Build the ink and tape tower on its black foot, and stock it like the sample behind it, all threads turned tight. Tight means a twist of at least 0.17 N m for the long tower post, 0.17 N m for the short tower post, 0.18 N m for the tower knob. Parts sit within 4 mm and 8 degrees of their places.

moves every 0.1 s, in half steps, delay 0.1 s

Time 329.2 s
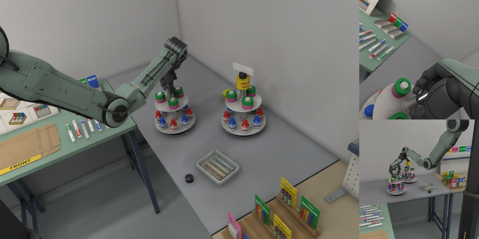C538 R464669522501600500445500584026t519534649i531578650m508579650r487549579e430621433

R500498500499432502500
R500498500499438502500
R500498500499446502500
R500498500500456500500
R500498500500470500500
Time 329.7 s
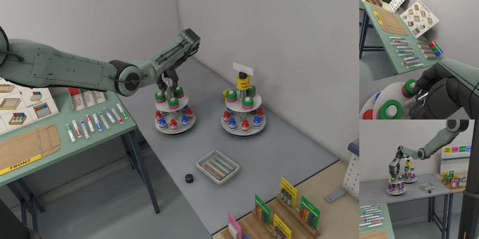C538 R464669522500600500409500542026t519534649i531578650m508579650r487549579e440604447

R498500499500486500500
hold
hold
R502498501
hold
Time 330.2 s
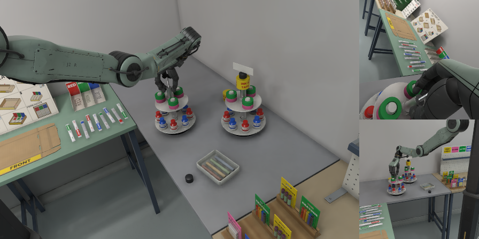C538 R464669522500600500407500537026t519534649i531578650m508579650r487549579e441601449

hold
Rt500503500i500497500m500497500
Rt500505500i500495500m500495500
R498500499500502500500i500495500m500495500
Rt500499500i500495500m500495500
R500500500500502500500t501502500i499499500m500499500
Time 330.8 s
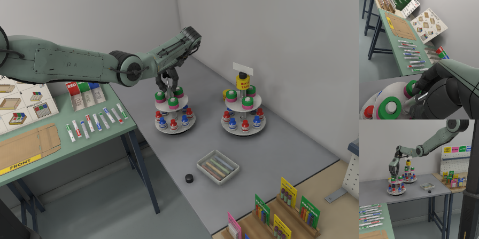C538 R464669522500600500407500537019t519536649i531574650m508574650r487549579e441601449

R500500500500506500500t502507498i499498499m500498499r500500499
R500500500500522500500t502513497i499497499m500496498r500500496
R500500500500540500500t502513497i499495499
R500500500500554500500t501510497r500500496
R498500499500562500500t501511497i499495498r500500497
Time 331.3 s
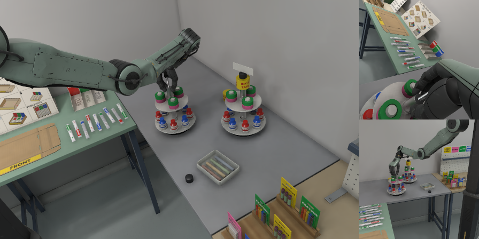C538 R464669522500600500415500552017t519538649i531574650m508573650r487549576e439608444

R497500500500566500500t501512496i499494497m500494497r500500497
R500502500500570500500i499494498r500501497
R500500500500574500500t502513497r500501497
R500500500500576500500m499495498r500501497
R499500502501574498500
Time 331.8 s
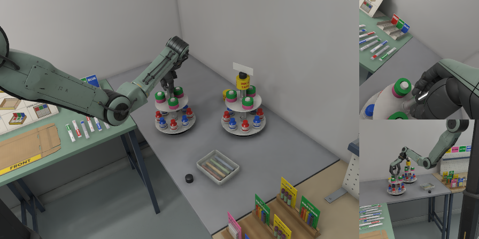C538 R464669522500600500463500593017t519538648i531573650m508573649r487550571e427625430

R499502502501570498500r500501498
R499502502500568500500
R499502502498566499500
R500502503498566499500r500501499
R500502503498566499500
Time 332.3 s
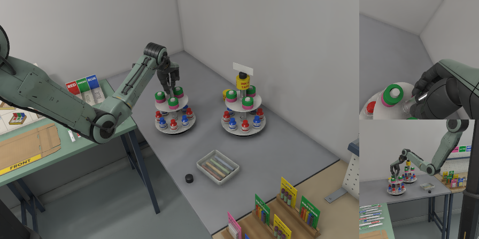C538 R464669522500600500529500596017t519538649i531573650m508573649r487551568e415633422

R500502500498566499500
R502502501498566499500
R500502503498566499500
R502502501498568499500
R502502501498572499500
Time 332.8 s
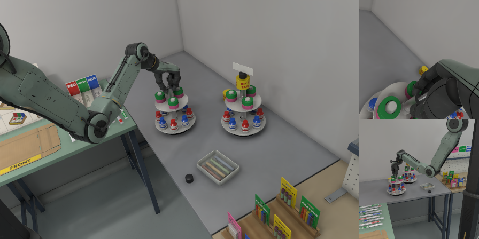C538 R464669522500600500580500560017t519538649i531573650m508573649r487552567e408634425

R502502501498574499500
R502502501497576500500
R502502501497578500500
R502502501497578500500
R503502500497578500500
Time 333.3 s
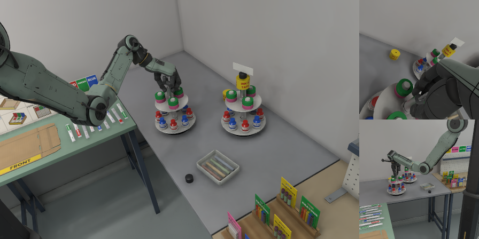C538 R464669522500600501600500494016t519538649i531573650m507573649r487552567e407626439

R501502498497574500500
R501500498497558500500
R501500498496540502500
R501500498499522502500
R501500498499508502500
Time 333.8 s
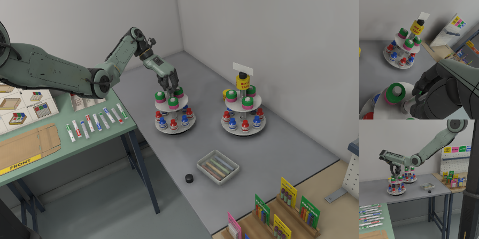C538 R464669522501600500580500439016t518538649i531573650m507573649r487552567e411612455

hold
hold
R501502498499498502500t501510498i499496499m500497499
Rt500503499i500499499m500499499
R501500498500496500500t500499500i500501500m500501500
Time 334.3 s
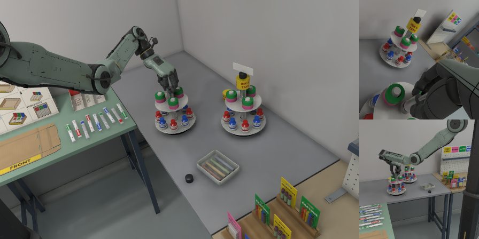C538 R464669522500600500578500437017t518537649i531573650m507573649r487552567e412611456

R501502498500492500500
R500502500500470500500i500501500m500501500
R500500500500446500500t500500499i500501500m500502500
R500500497500430500500t500498500i500503500m500503500
R500500497500424500500t500497500i500504500m500504500
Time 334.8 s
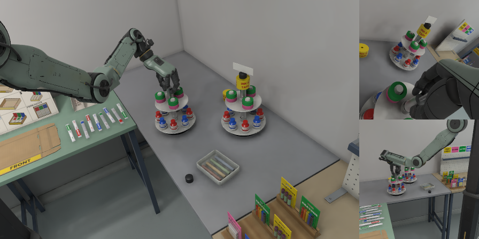C538 R464669522500600500590500456021t518535649i531574650m507575649r487552567e409617450

R500500500501422498500t500497500i500503500m500502500
R500500500503422500500t501499500i500502500r500498504
R500502500502424501500r500497507
R500500500502426501500t501501500r500497508
R500500500503428500500m501500500r500499507
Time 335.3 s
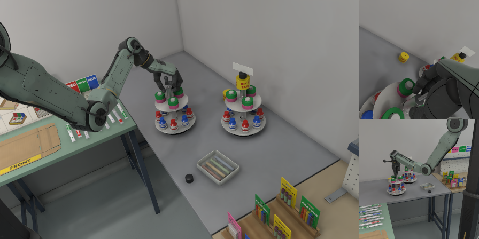C538 R464669522500600499596500527027t519532649i531578650m508578649r487549571e407631431

R500500500503432500500r500500505
R500500500502434501500
R500500500502434501500
R502500501502434501500r500500501
R502500501502434501500
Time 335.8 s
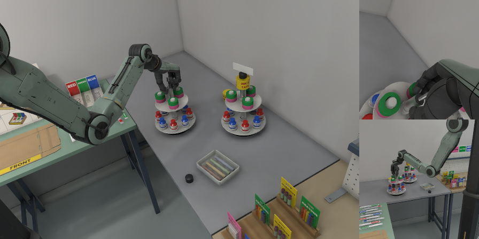C538 R464669522501600500559500580026t519533649i531579650m508578649r487548579e410635422

R500500500500434503500
R500500500500434503500
R502500501500432503500
R502500501499430502500
R500500500499428502500
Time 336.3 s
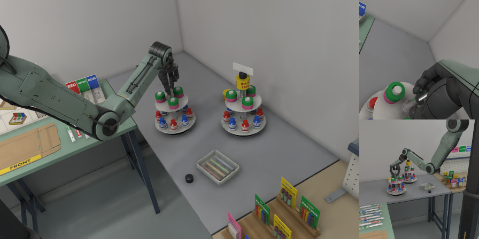C538 R464669522501600500500500600026t519533649i531579650m508578649r487548580e419631424

R500498500500424503500
R500498500500422503500
R500498500499424502500
R500498500500432500500
R500498500500438500500
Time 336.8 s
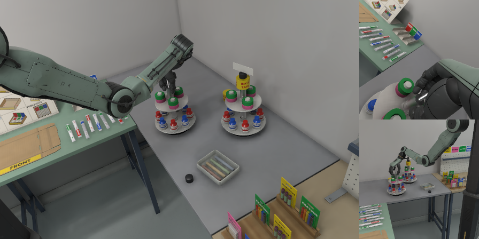C538 R464669522500600500434500575026t519533649i531579650m508578649r487548580e433618436

R498498499499446502500
R500498500499456502500
R500500500500470500500
R500498500500486500500
hold
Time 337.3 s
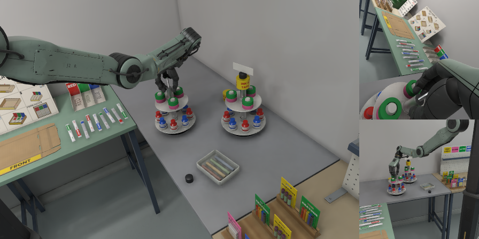C538 R464669522500600500408500538026t519533649i531579650m508578649r487548580e441601448

hold
hold
Rt500504500i500497500m500498500
Rt500505500i500495500m500496500
R500500500500502500500t500505500i500495500
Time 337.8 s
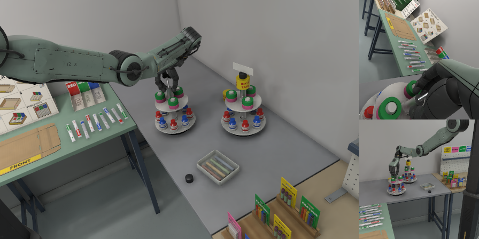C538 R464669522500600500407500537023t519535649i531577650m508577649r487548580e442600449

Rt500499500i500495500m500496500
R498500499500502500500t500499500i500495500m500499501
R500500500500506500500t501505499i499499500m500499500
R500502500500522500500t501512498i499498499m499498499r500500497
R500502500500540500500t502514496i499497498m499496497r500500496
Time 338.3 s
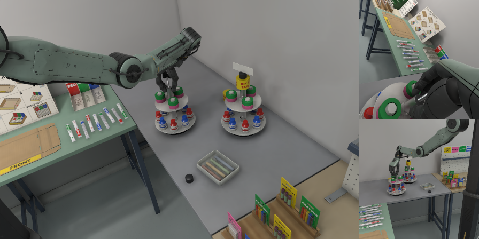C538 R464669522500600500409500541019t519536649i531573650m508574650r487548580e441602448

R500500500500552500500t501511497m500497498
R497500500500562500500t502511497i499495498m500496498r500500497
R497500500500568500500t502512497i499494498m500495498r500500497
R499500502500572500500r500500497
R499500502501574498500r500501497
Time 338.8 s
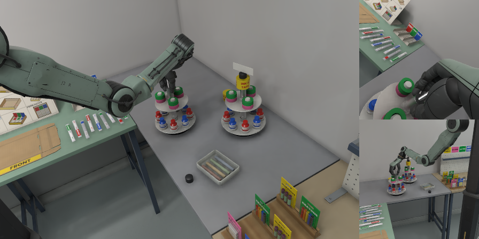C538 R464669522500600499445500583017t519538648i531573650m508574649r487549574e432619435

R499500502501574498500r500501497
R499500502500572500500
R499500502500572500500r500501497
R500500503500570497500
R500500503500566497500
